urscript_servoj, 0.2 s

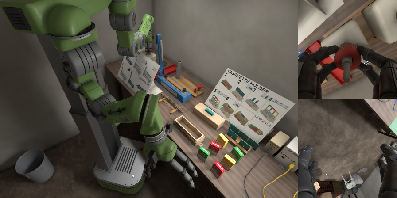R joints 30 -35 88 80 127 139 107, 438 -405 360, 37 -21 -91, 91 -12 40, 126, tips 18 -74 147, 18 74 147, -18 74 147, -18 -74 147. L joints 91 7 60 35 135 128 -33, 75 695 193, 0 0 -100, -22 97 0, 35, tips 19 25 146, 18 -25 146, -18 -24 146, -18 25 146. Torso joints 827. Base. Camera 434 -630 898, -19 70 -69, 97 25 -1
servoj([0.5279, -0.6073, 1.5396, 1.3968, 2.2170, 2.4221, 1.8588]) # right
rq_move(0) # right
set_thumb([0.018, -0.074, 0.147]) # right
set_index([0.018, 0.074, 0.147]) # right
set_middle([-0.018, 0.074, 0.147]) # right
set_ring([-0.018, -0.074, 0.147]) # right
servoj([1.5832, 0.1296, 1.0425, 0.6145, 2.3487, 2.2307, -0.5836]) # left
rq_move(185) # left
set_thumb([0.019, 0.025, 0.146]) # left
set_index([0.018, -0.025, 0.146]) # left
set_middle([-0.018, -0.024, 0.146]) # left
set_ring([-0.018, 0.025, 0.146]) # left
set_torso([0.827])
set_base([0.000, 0.000, 0.0000])

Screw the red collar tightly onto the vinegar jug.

servoj([0.5267, -0.6010, 1.5223, 1.4093, 2.2154, 2.4226, 1.8589]) # right
servoj([1.5837, 0.1193, 1.0924, 0.5405, 2.3823, 2.1784, -1.0138]) # left
rq_move(215) # left
set_thumb([0.018, 0.014, 0.143]) # left
set_index([0.019, -0.009, 0.141]) # left
set_middle([-0.017, -0.008, 0.141]) # left
set_ring([-0.017, 0.010, 0.141]) # left
set_torso([0.829])
set_base([0.000, 0.000, -0.0002])
